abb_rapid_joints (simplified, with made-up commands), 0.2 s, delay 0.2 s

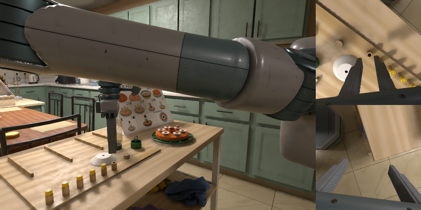R joints 106 59 -93 101 -71 89 -41, 585 -335 1008, 3 23 -97, 99 -11 0, 97. L joints 120 69 -122 117 -82 82 -70, 497 415 907, 0 -1 -100, -91 42 -1, 28. Torso joints 619. Base. Camera -90 626 1154, 82 -55 -17, -56 -83 0
T_ROB_R: MoveAbsJ [106.2,59.5,-92.8,100.7,-71.1,89.1,-41.4], v10, fine, tool0;
T_ROB_R: g_MoveTo 96.7;
T_ROB_L: MoveAbsJ [119.8,69.2,-121.5,117.5,-82.4,81.9,-70.0], v10, fine, tool0;
T_ROB_L: g_MoveTo 27.7;
Set_torso [619.1];
Set_base [0.0,0.0,0.0];

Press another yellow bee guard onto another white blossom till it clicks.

T_ROB_R: MoveAbsJ [106.2,59.4,-92.9,100.7,-71.1,89.1,-41.4], v10, fine, tool0;
T_ROB_L: MoveAbsJ [119.7,74.8,-121.9,117.1,-84.8,83.8,-75.0], v150, fine, tool0;
